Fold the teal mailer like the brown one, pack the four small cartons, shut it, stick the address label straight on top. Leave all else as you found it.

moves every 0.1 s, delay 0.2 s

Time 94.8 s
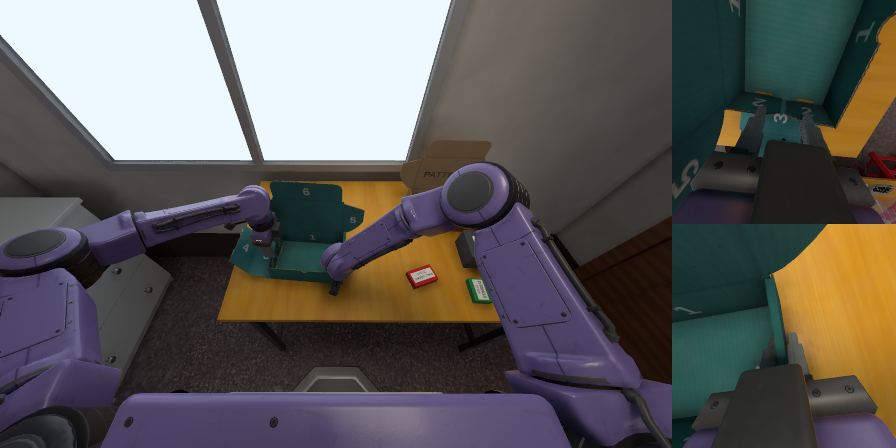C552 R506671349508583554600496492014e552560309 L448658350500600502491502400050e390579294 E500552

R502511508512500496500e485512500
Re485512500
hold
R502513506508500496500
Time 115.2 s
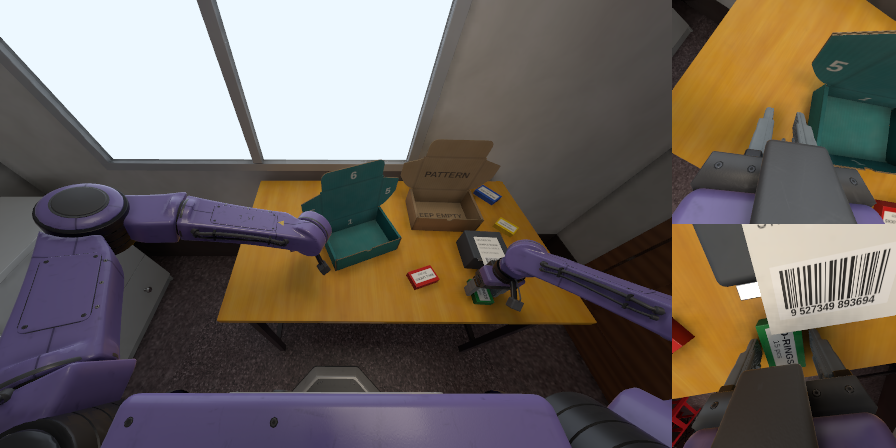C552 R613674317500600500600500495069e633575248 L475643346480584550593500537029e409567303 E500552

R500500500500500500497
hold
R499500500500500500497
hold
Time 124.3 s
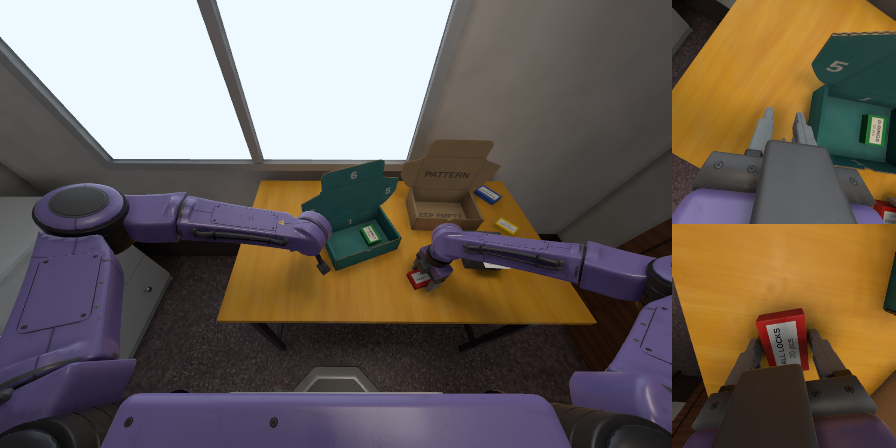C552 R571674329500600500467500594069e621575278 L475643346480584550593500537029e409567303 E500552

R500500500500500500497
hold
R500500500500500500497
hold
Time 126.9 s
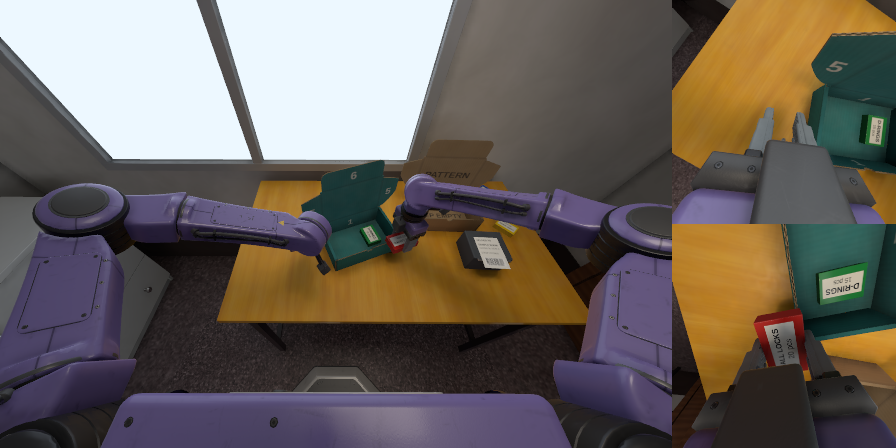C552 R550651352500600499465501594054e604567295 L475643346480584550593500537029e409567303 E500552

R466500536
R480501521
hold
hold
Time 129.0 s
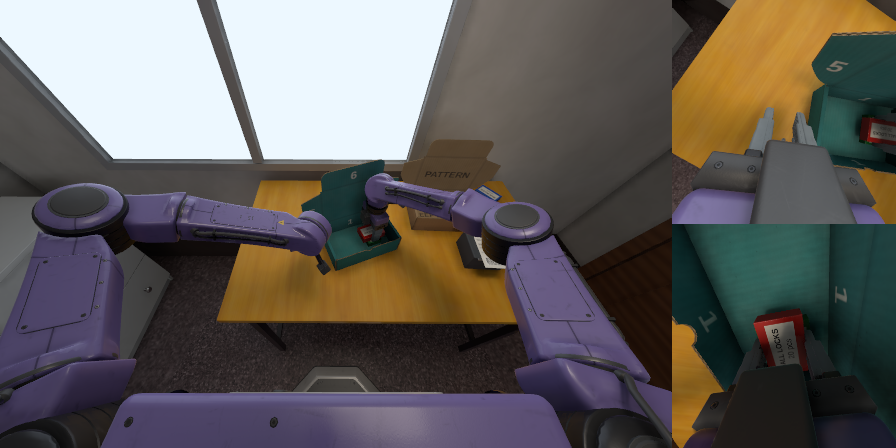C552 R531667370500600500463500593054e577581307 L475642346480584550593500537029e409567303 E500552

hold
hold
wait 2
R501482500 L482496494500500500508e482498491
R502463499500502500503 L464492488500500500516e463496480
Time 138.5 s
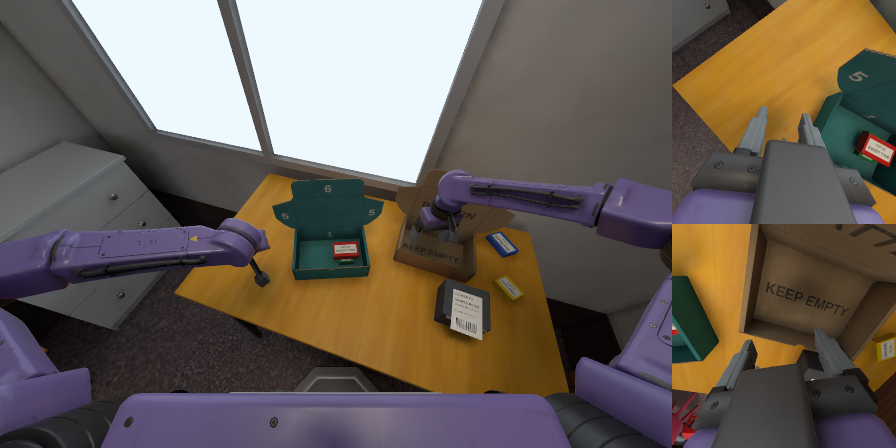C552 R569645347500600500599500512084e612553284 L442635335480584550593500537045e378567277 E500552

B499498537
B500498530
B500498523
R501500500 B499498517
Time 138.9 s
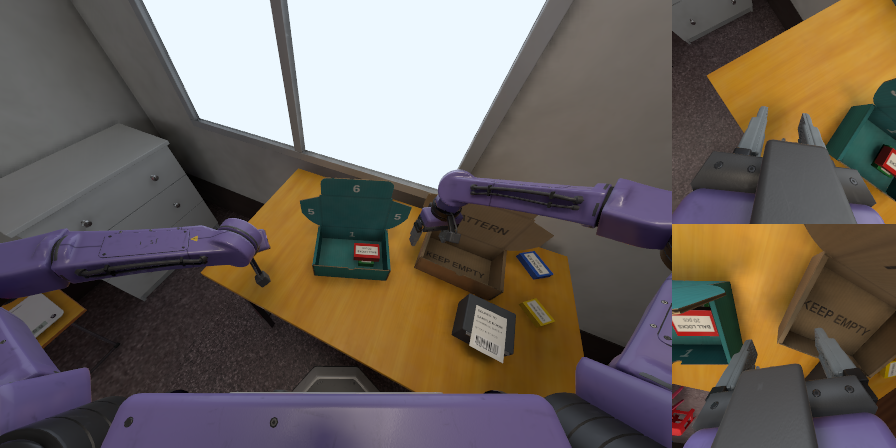C552 R570645347500600500599500512084e612553284 L442635336480584550593500537045e378567277 E500552

R502500499 L502500501 B499498510
L501499500
hold
hold
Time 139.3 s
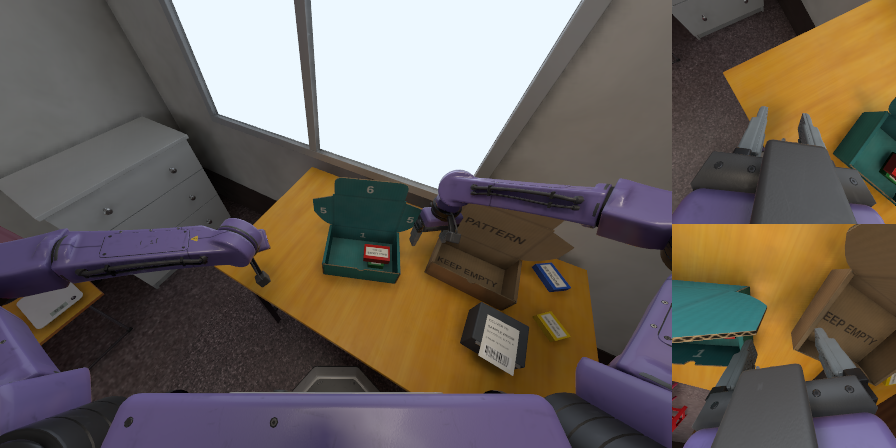C552 R570645347500600500599500512084e612553284 L442635336480584550593500537045e378567277 E500552

hold
hold
hold
hold
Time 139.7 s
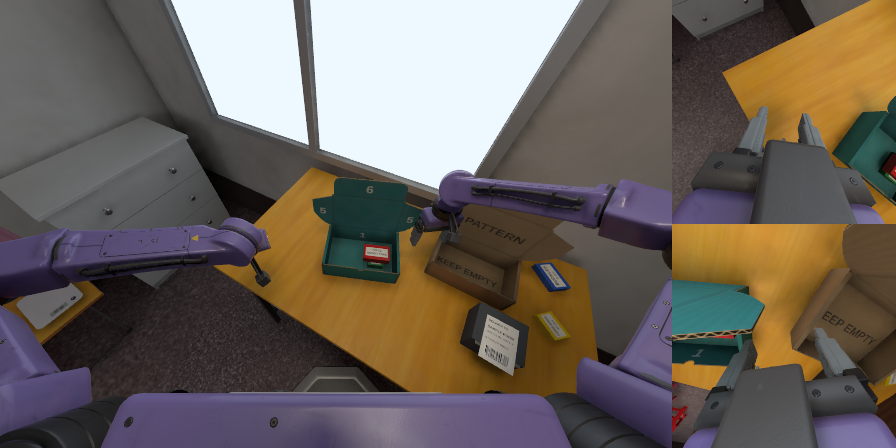C552 R570645346500600500599500512084e612553284 L442635336480584550593500537045e378567277 E500552

hold
R516500482 L500500500499516501500 B500500500
R532501465 L500500500498533502500
R546502452500501500500 L500500499497546502500
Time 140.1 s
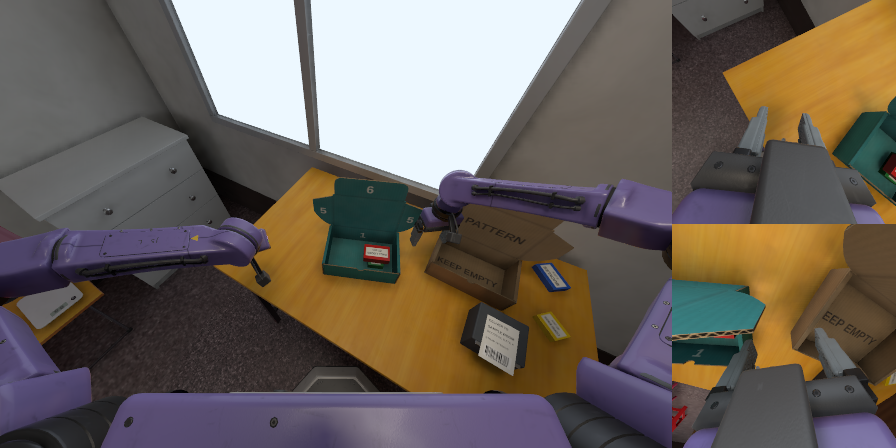C552 R570645346500600500599500512084e612553284 L442635336480584550593500537045e378567277 E500552

R551502451e543523436 L501498498498550502500
R555504454e539536432 L500498499498551502500
R557507459e533552429 L500499501498551503500
R559509463 L500500502498550503500
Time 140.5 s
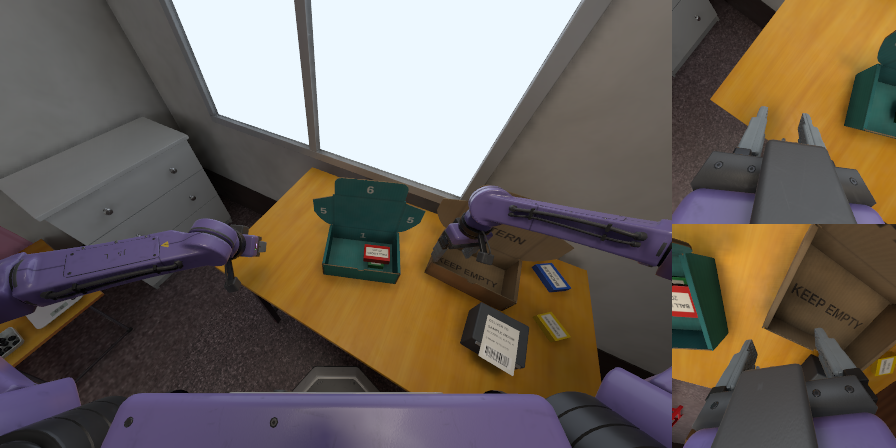C552 R586645332500600501599500511084e624557268 L442635336505586551599503486045e371570266 E500552

R561510464499501500500 L500500501498550503500
R562510465 L500499500498550502500
R562509465 L500499500498551502500
R563509465e485552450 L500499501497551502500e506498518
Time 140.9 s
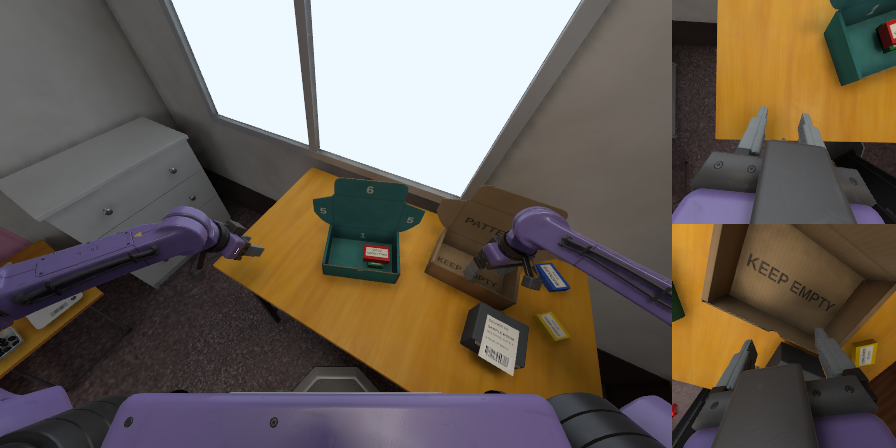C552 R605648319499600501599501511084e634577243 L442635336529588538574504433045e368572256 E500552

R564510464e483541457 L501500501497551502500
R564510464499501499500e483532464 L501500500497551502500
R564509464e484524471 L501499499498548502500
R564509464e485520477 L501499499499534501500
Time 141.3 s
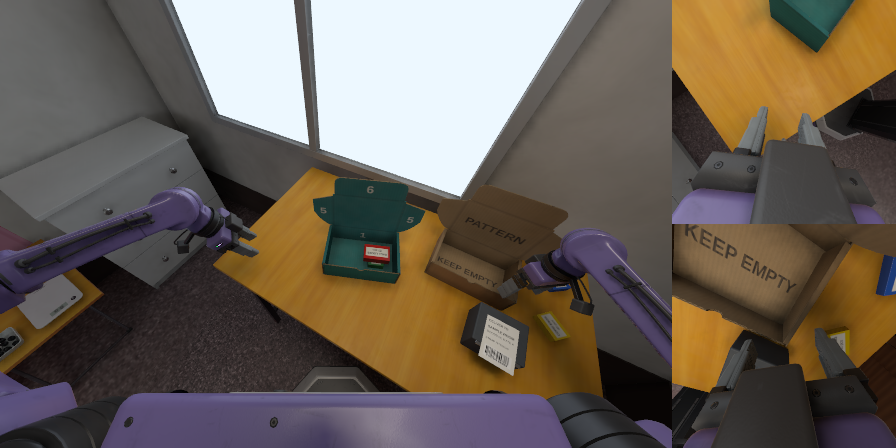C552 R624650309499600501599501511084e630596224 L442635336541590516531503405045e370571261 E500552

R562509465499501499500e488515483 L501499500499518501500
R553507469e491510488
R542505476e494507493
R526503485 L500500499500500500500
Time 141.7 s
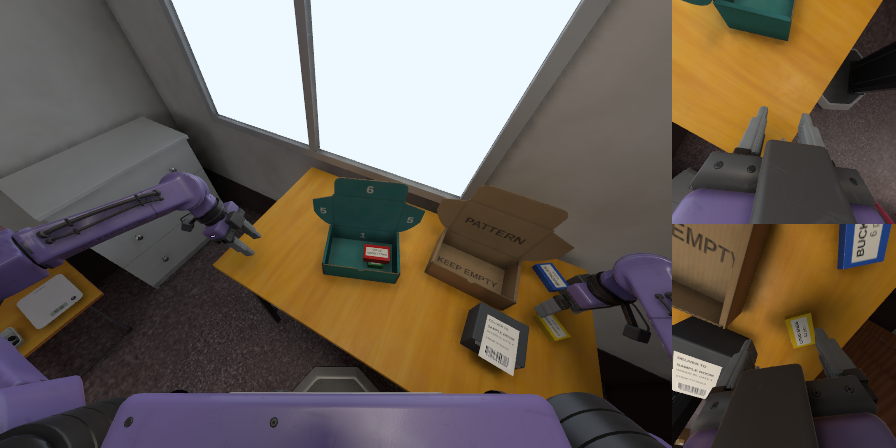C552 R647654296499600501600501510084e624604215 L442635336542591495486501401045e373570269 E500552

hold
hold
hold
hold
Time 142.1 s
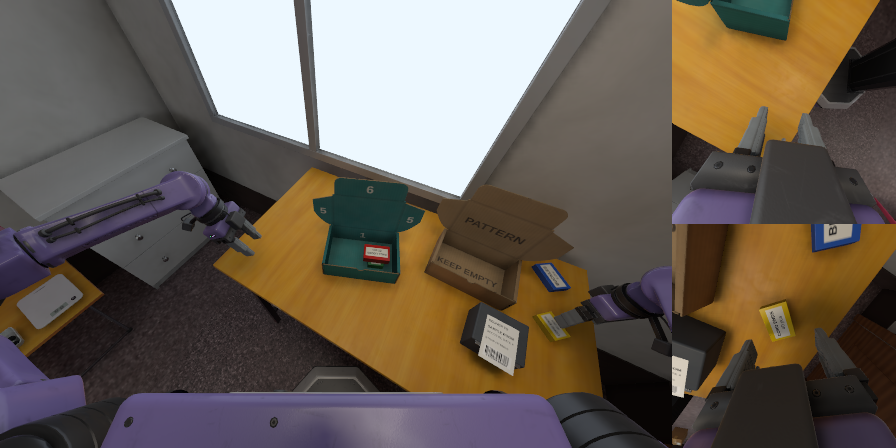C552 R656655291499600500600501510084e623606214 L442635336542591495486501401045e373570270 E500552

L500500500
hold
R501499500
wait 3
R494517502500495500497
R490534504500490500500
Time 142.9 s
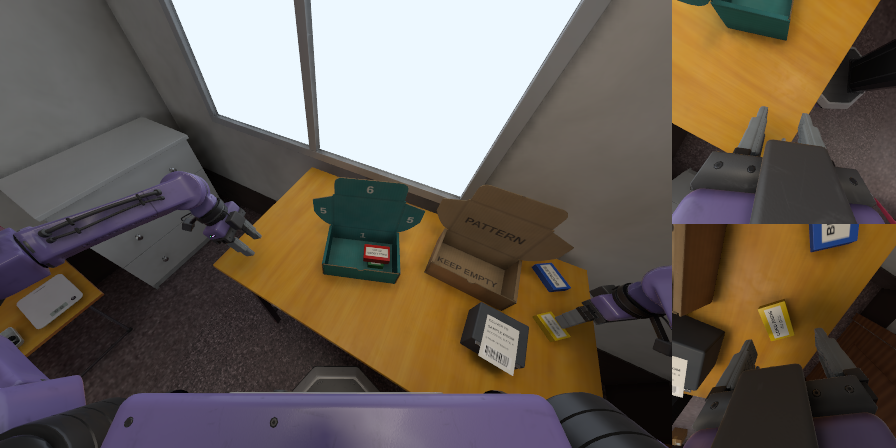C552 R656655291500600500600500509084e623606214 L442635336542591495486501401045e373570270 E500552

R490545504500490500497e492516502
R495544502e491518503
R498534501500498500497e492515503
R499523500
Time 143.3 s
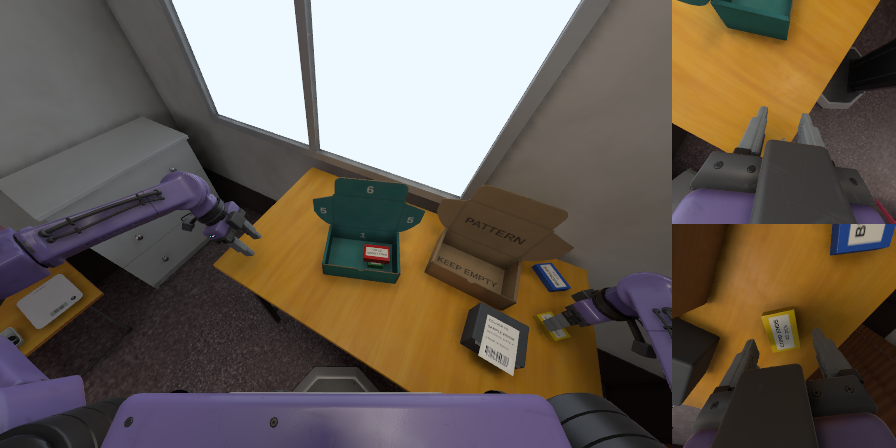C552 R654664292500600500598500517078e622608214 L442635336542591495486501401045e373570270 E500552

R500511500500500500497
hold
R500501500501500499497
hold
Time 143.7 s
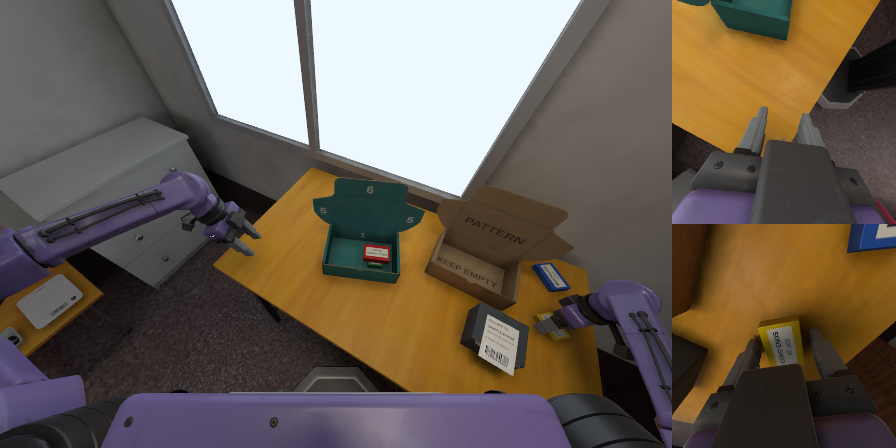C552 R654673292500600500598500519072e620612215 L442635336542591495486501401045e373570270 E500552

R500500500500500500497
R500500500
R500500500500500500497
hold
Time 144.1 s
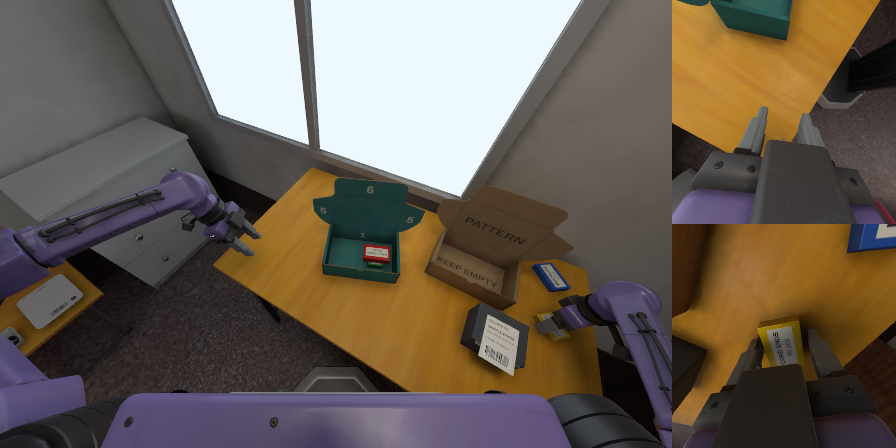C552 R654674292500600500598500519066e619613215 L442635336542591495486501401045e373570270 E500552

R500500500500500500497
hold
R500500500500500500497
hold
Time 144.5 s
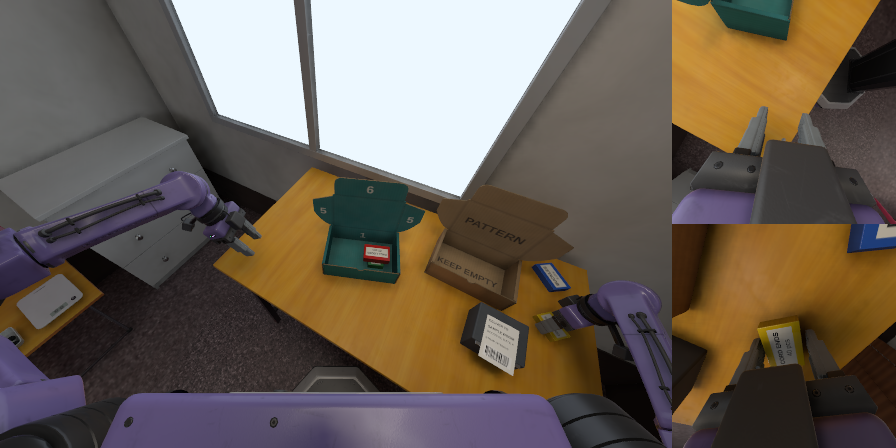C552 R654674292500600500598500519060e620612215 L442635336542591495486501401045e373570270 E500552

R500500500500500500497
hold
R500500500500500500497
hold
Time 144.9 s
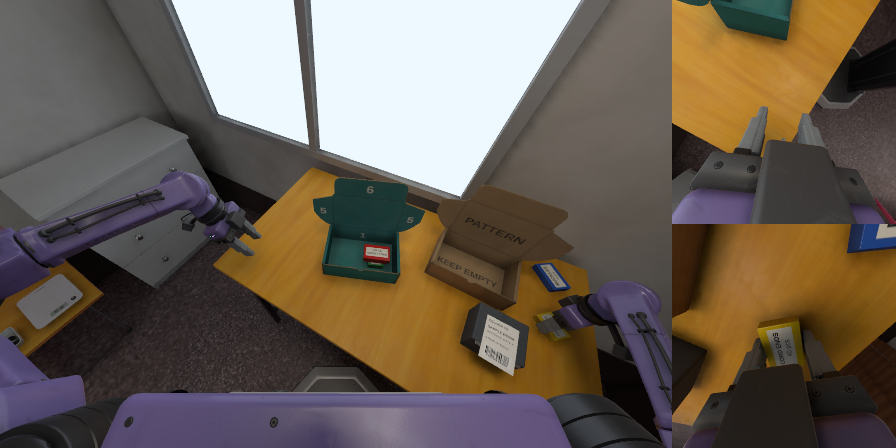C552 R654674292500600500598500519054e620612215 L442635336542591495486501401045e373570270 E500552

R500500500500500500497
hold
R500499500500500500497
hold
hold
hold
R500500499
R500501499
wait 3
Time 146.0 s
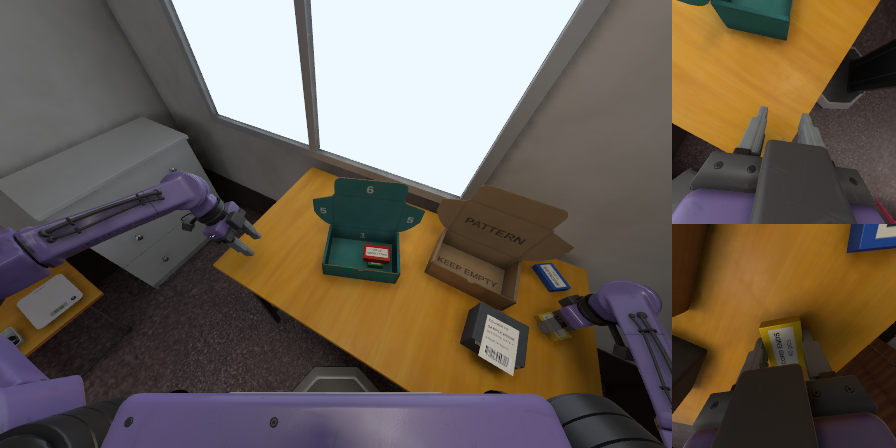C552 R654674292500600500598500519049e620612215 L442635336542591495486501401045e373570270 E500552

R491478504e503494498
R481456508500501500500e507486497
R468442513500502500500e511479498
R459442516500504500500e514476501
R451449519500504500500e515475507
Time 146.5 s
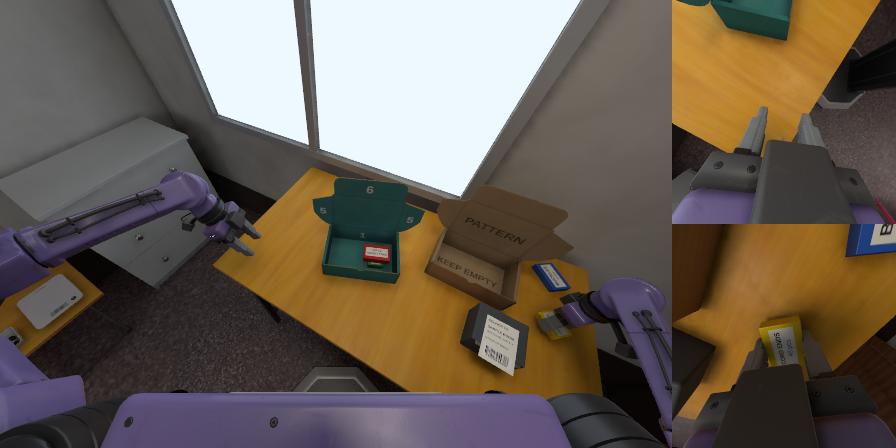C552 R651668293500600500598500519049e620611214 L442635336542591495486501401045e373570270 E500552

R445456522500504500500e516474513
R440466524499504501500e517473519
R435475526499504501500e518471526
R432485527500504501500e517470533
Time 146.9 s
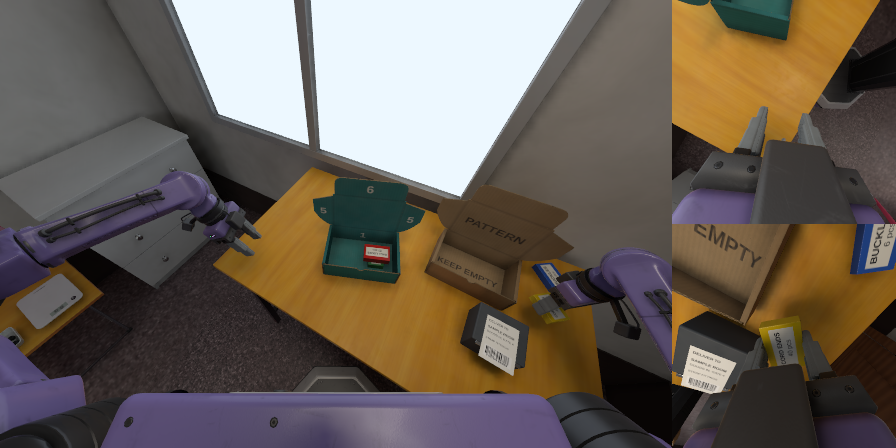C552 R636650299501600501599499515049e625603216 L442635336542591495486501401045e373570270 E500552

R430492527500504501500e516466539
R430497527500504501500e514460547
R430499527500505501500
R430500527500505501500
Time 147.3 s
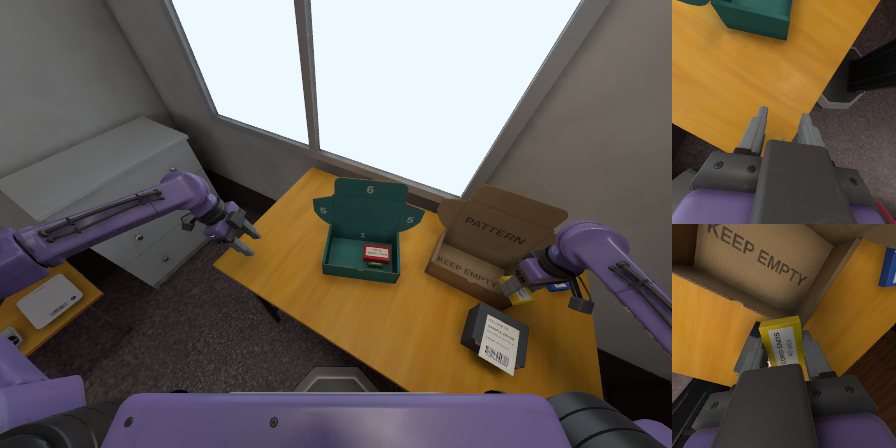C552 R614643308501600500600499510049e631592226 L442635336542591495486501401045e373570270 E500552

R430500528501505501500
R430500528501504501500e480435576
R430500528501504501500e470445574
R429500527500504501500e462457571
